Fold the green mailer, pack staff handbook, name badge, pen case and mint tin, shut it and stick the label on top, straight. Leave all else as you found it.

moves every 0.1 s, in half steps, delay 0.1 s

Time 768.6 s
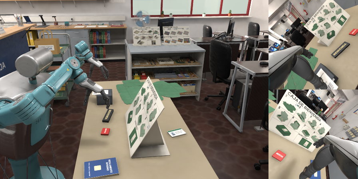C523 R453624491500600500599500483096t515488623i521606624m504606625e401598431 L438628602500600500401500516096t515512623i521394624m504394625e388619662

hold
R498494501 L498494501
R496480502e508504503 L498482501e500488500
R496462500499500498500e511506511 L496466502499500498500e504476498
R496454502e509498516 L496454500e511470495
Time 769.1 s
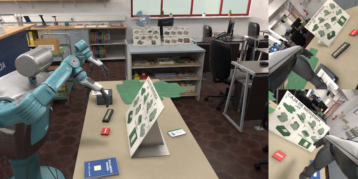C523 R453621492500600500599500484096t515488623i521606624m504606625e401598431 L438625602500600500401500516096t515512623i521394624m504394625e388618661

R498460501e503490512 L497460499e509470496
R500464500e498484512 L500464500e503470497
R500470500e495484509 L500468500e499470498
R500464500e496480510 L500462500e501468497
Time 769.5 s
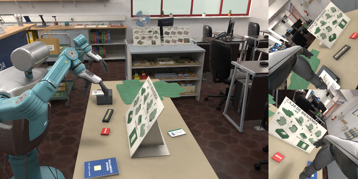C523 R452612492501600500599499484096t515488623i521606624m504606625e402596434 L437616602501600500401501517096t515512623i521394624m504394625e390612661

R500462500e493478509 L500464500e499466498
R500460500e494476511 L500460500e500466496
R500462500e494478511 L500462500e502466495
R502462499e495480513 L502460499e504468494
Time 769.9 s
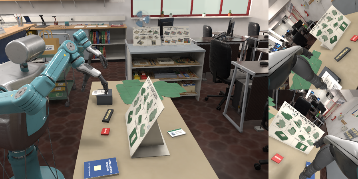C523 R452604492501600500599499484096t515488623i521606624m504606625e401591437 L437608602501600500401501516096t515512623i521394624m504394625e390605660

R504460500e495480515 L504460498e506466493
R504466500e498484516 L502464499e504470494
R504480498e500496515 L503476501e502478495
R504494498501500502500e503508512 L504492500501500502500
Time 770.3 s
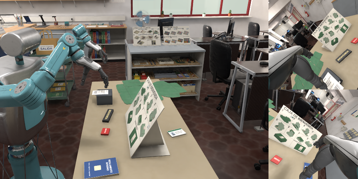C523 R453597491501600500599499483096t515488623i521606624m504606625e401587440 L437600602500600500401501516096t515512623i521394624m504394625e390598658

hold
hold
hold
hold
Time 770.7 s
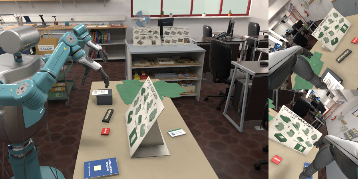C523 R453597491499600500599501484096t515488623i521606624m504606625e401589441 L438600602500600500401500517096t515512623i521394624m504394625e390597658

hold
B500502500
B499506500
B498511501
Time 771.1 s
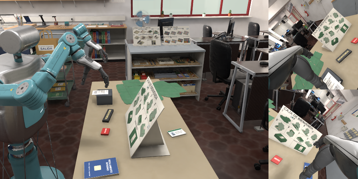C523 R453597492500600500599500484096t515488623i521606624m504606625e401588441 L438600602500600500401500516096t515512623i521394624m504394625e391597658

B498517502
B497523502
B497528503
B496534503
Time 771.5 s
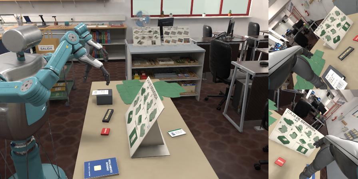C523 R454597501500600500599500484096t515488623i521606624m504606625e402588449 L438600611500600500401500516096t515512623i521394624m504394625e390597666

B495539503
B494543504
B494547505
B493552505
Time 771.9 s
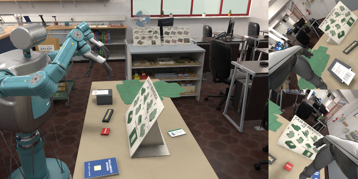C523 R455596520500600500599500485096t515488623i521606624m504606625e403588466 L438600630500600500401500515096t515512623i521394624m504394625e390597683

B493556505
B492560505
B492563505
B492565506
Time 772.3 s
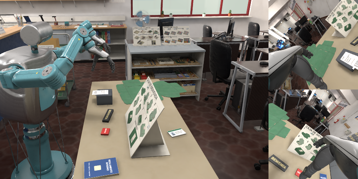C523 R456596547500600500599500487096t515488623i521606624m504606625e405588492 L437600657500600500401500513096t515512623i521394624m504394625e388597708

B491567506
B491569506
B491571506
B491573507
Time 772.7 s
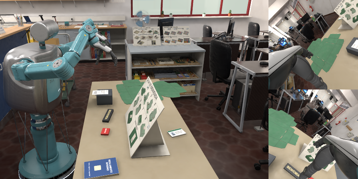C523 R457596580500600500599500489096t515488623i521606624m504606625e407588523 L436600690500600500401500511096t515512623i521394624m504394625e386597739

B490573507
B490573506
B490573506
B491572507
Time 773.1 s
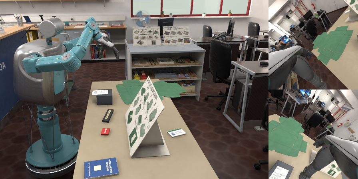C523 R457596615500600500600500491096t515488623i521606624m504606625e408588557 L434600724500600500400500510096t515512623i521394624m504394625e383597773

B491571507
B491569506
B491567506
B492564506
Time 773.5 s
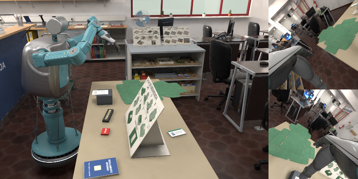C523 R456596649500600500600500493096t515488623i521606624m504606625e409588590 L431600758500600500400500508096t515512623i521394624m504394625e379597805

B492562505
B492559505
B493555505
B494551505
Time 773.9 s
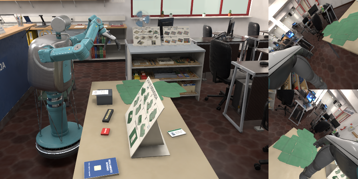C523 R455596678500600500600500494096t515488623i521606624m504606625e409588619 L428600787500600500400500506096t515512623i521394624m504394625e376597834

B494547504
B494542504
B495537503
B496532503
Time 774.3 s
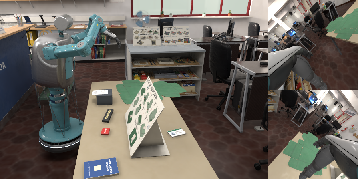C523 R454596700500600500600500495096t515488623i521606624m504606625e408588642 L426600808500600500400500505096t515512623i521394624m504394625e373597856

B497527502
B497522502
B498516502
B499510501
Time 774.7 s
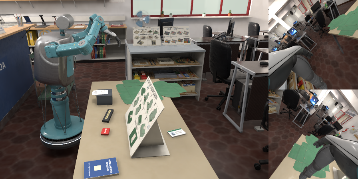C523 R454596712500600500600500496096t515488623i521606624m504606625e408588655 L424600820500600500400500504096t515512623i521394624m504394625e371597868

L501500497 B500505500
B501503498
B504505495
B508511490
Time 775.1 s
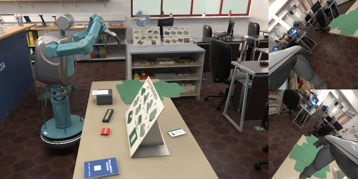C523 R454596714500600500600500496096t515488623i521606624m504606625e408588658 L425600822500600500400500504096t515512623i521394624m504394625e371597872

B511517485
B515522480
B518526475
B522530471
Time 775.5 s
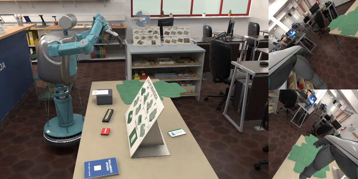C523 R458596714500600500600500491096t515488623i521606624m504606625e409588660 L434600824500600500400500509096t515512623i521394624m504394625e381597875

B525535467
B527539464
B530542460
B533545457
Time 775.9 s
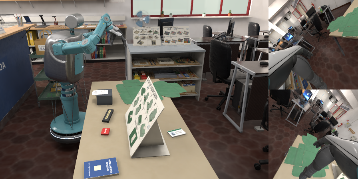C523 R466596715500600500598500481096t515488623i521606624m504606625e412588665 L454600826500600500402500519096t515512623i521394624m504394625e405597882

B536548454
B538551451
B539553449
B541555447
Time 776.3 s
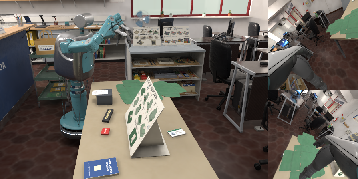C523 R478596714500600500594500467096t515488623i521606624m504606625e417588672 L482600825500600500406500533096t515512623i521394624m504394625e441597888

B542556446
B543557445
B543558444
B544558443
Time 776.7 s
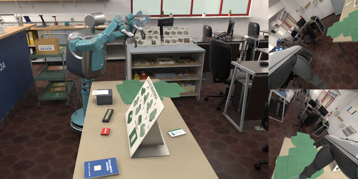C523 R492596710500600500587500452096t515488623i521606624m504606625e424588680 L514600820500600500413500549096t515512623i521394624m504394625e483597889

B544558443
B543558444
B542557446
B541555447
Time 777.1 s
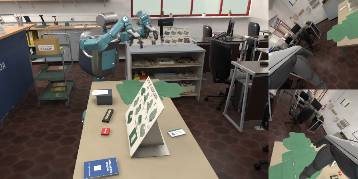C523 R504596704500600500578500437096t515488623i521606624m504606625e433588686 L545600808500600500422500563096t515512623i521394624m504394625e527597881

B540553448
B538552450
B536549453
B534546456
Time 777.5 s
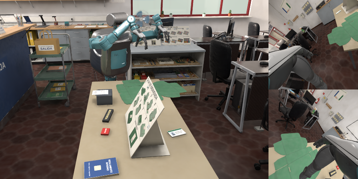C523 R515596697500600500567500426096t515488623i521606624m504606625e442588690 L572600793500600500433500574096t515512623i521394624m504394625e565597869

B531543460
B528539463
B525535466
B522532470
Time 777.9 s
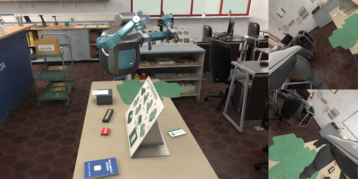C523 R523596691500600500558500418096t515488623i521606624m504606625e449588692 L591600779500600500442500582096t515512623i521394624m504394625e594597854

B519527474
B516522479
B513518484
B509513488
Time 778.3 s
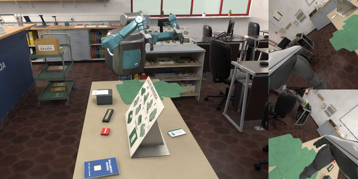C523 R527596686500600500551500414096t515488623i521606624m504606625e454588693 L601600770500600500449500586096t515512623i521394624m504394625e611597843

B505508493
hold
hold
hold
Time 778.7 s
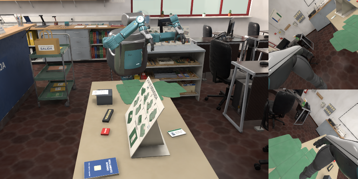C523 R528596685500600500550500413096t515488623i521606624m504606625e456588694 L603600767500600500450500587096t515512623i521394624m504394625e617597839

hold
hold
Lt507496501i500497499m500499500
Lt537473501i501491496m500491499
Lt558443487i503475486m500478495
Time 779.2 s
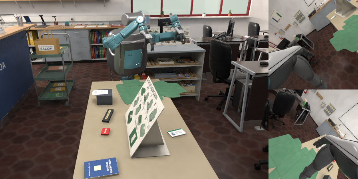C523 R528596685500600500550500413096t515488623i521606624m504606625e456588694 L603600767500600500450500587096t520509624i521393624m504393625e617597839

Lt550418467i505470479m500461483
Lt510412453i504472478m500465479
Lt485438464
Lt479469482i501495495m500491491
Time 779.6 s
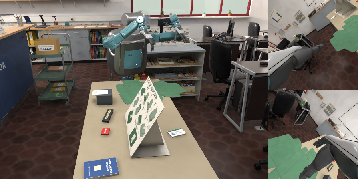C523 R528596685500600500550500413096t515488623i521606624m504606625e456588694 L603600767500600500450500587044t577417585i526362603m504352608e617597839

Lt488491496i499503503m500498499
Lt495506506i493527520m500520515
Lt492521512i490558527m500575520
Lt482535511i494577518m501602485
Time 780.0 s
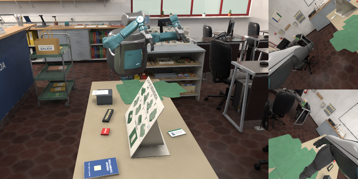C523 R528596685500600500550500413096t515488623i521606624m504606625e456588694 L603600767500600500450500587019t558403581i521377615m504361614e617597839

Lt471543500i498559505m502580454
Lt472537493i500533497m502535454
Lt481524495i500509498m501506478
Lt492510498i500502499m501501494
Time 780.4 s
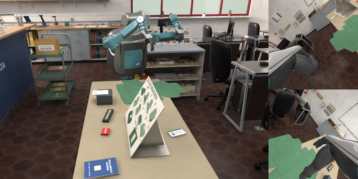C523 R528596685500600500550500413096t515488623i521606624m504606625e456588694 L603600767500600500450500587000t528449584i517446626m506456578e617597839

Lt496504498i500504499m500500498
Rt507504501i500503499m500501500
Rt537527501i501509496m500509499 Li500504499
Rt558557487i503525486m500522495 Li501503499
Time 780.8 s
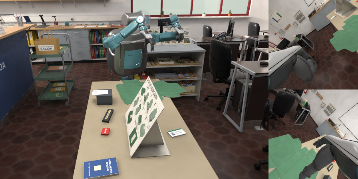C523 R528596685500600500550500413096t520491624i521607624m504607625e456588694 L603600767500600500450500587000t522455581i517450625m506456575e617597839

Rt550582467i505530479m500539482
Rt510588453i504528478m500535479 Li500501500
Rt485562464
Ri501505495
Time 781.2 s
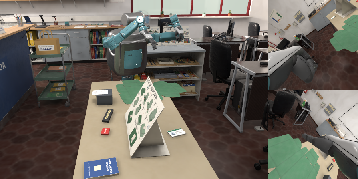C523 R528596685500600500550500413045t577583585i526638603m504648607e456588694 L603600767500600500450500587000t522456581i517452625m506456575e617597839

Ri499497503m501500500
Rt495494505i493473520m500478515
Rt492480512i490441527m500425517
Rt483465511i493421519m501400482
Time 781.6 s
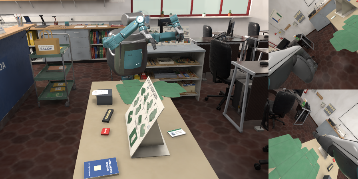C523 R528596685500600500550500413018t558598580i522625614m504637615e456588694 L603600767500600500450500587000t522456581i517453624m506456575e617597839

Rt471457501i498438506m502422455
Rt473463493i501465497m502467456
Rt480476495i500490498
Rt490489496i500496499m500499494
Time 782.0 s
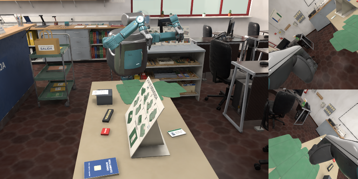C523 R528596685500600500550500413000t529552584i517553626m506544578e456588694 L603600767500600500450500587000t522456581i517453624m506456575e617597839

Rt496496499
R491514480497500499500t498498498i501495498m500500499e476500495 L485516485498508501500
R481538449492502497500e441502488 L460544461494520500500
R472556427489504494500t499499499e425512486 L441562442493528499500
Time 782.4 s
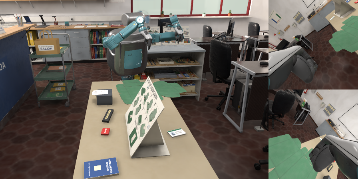C523 R527598682500600499550499413000t522545581i517549625m506544575e454588693 L601602765499600499454501589000t521456581i517453624m506456575e617597839

R469562422489502494500i500497499 L437568438491530499500
R470560424489502494500 L438568439491530499500
R470560424489502494500 L438568441489530500500
R469560422489504494500 L436566440490530502500
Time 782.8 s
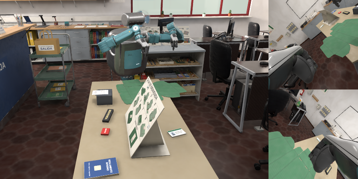C523 R521611666504599491548490413000t521544581i518546623m506544575e440594691 L588616752500600493474506596000t521456581i517453624m506456575e617603834

R471560421489504494500i500500501 L433564444492530501500
R472560423489502494500 L430564447491530499500
R470560424489502494500i500502501 L426562449489530500500
R470560424489502494500 L422560453489530500500
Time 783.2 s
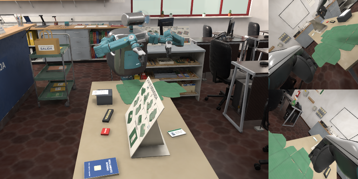C523 R515624649508598483545481413000t521544580i518546624m506544575e431602691 L574630740497599488495512599000t521456581i517453624m506456575e617611825

R470560424489504494500 L419556456491530499500
R470560424486504493500 L416554460492530501500e481544445
R470560424486502493500 L412552461492530501500e478544447
R469562422489502494500 L410550466489530500500e471546447
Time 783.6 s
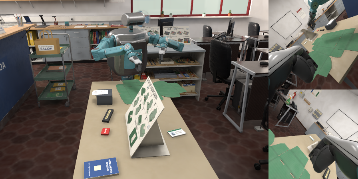C523 R508636633512596474542472414000t521544580i518548625m506544575e425610692 L556642731494598483517518597000t521456581i517453624m506456575e614622813

R469560422489502494500 L409548469489530500500
R472562423487504495500 L408548472491530499500
R472562423487504495500 L408548472491530499500
R473566427489502494500 L408552472492524501500
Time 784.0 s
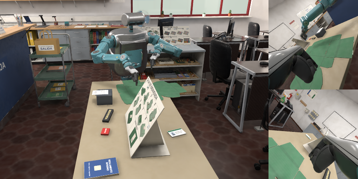C523 R502649616515593466539463416000t521544580i518548625m506544575e424616693 L536652724490597478537524590000t521456581i517453624m506456575e607631801

R474570433489502494500 L410554473494516502500
R481580449491502495500 L423566478496510502500
R489592470 L444582485498504501500
R499574487 L468568492
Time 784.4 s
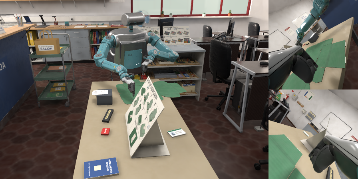C523 R497665603517590461537457418000t521544580i518548625m506544575e429623694 L519665719487596476547527584000t521456581i517453624m506456575e596642792

R501534497 L488534497
R500504500
R500500500
hold
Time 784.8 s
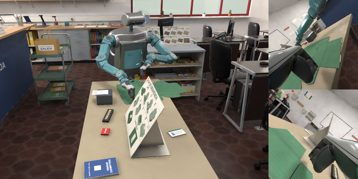C523 R497671602518590460537456418000t521544580i518548625m506544575e432627696 L516672718487596476547528584000t521456581i517453624m506456575e592647793

hold
R502518504 L499518498e501502502
R505536507 L498536494
R505540507 L500540494
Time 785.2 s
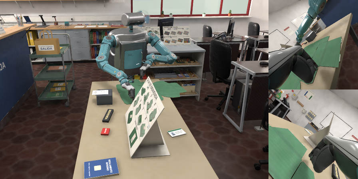C523 R497674603518590460537457418000t521544580i518548625m506544575e433628696 L516674718487596476547528584000t521456581i517453624m506456575e592647793

R504526505 L498526496
R502512504 L497514499
hold
hold
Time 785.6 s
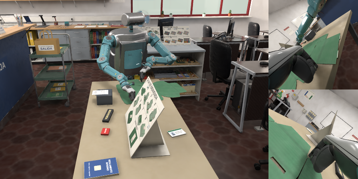C523 R498678604518590460537456418000t521544580i517548625m506544575e434631697 L516678717486596475547528584000t521456581i517454624m506456575e591649794

R502502506 L496504495i500498501
R505500513e489498500 L492504492
R502500521500498500500i499499500 L495504504502504499500i499497501
R498500531503496501500 L501504523502508499500i499496501
R495500545505494502500 L503504544500512500500
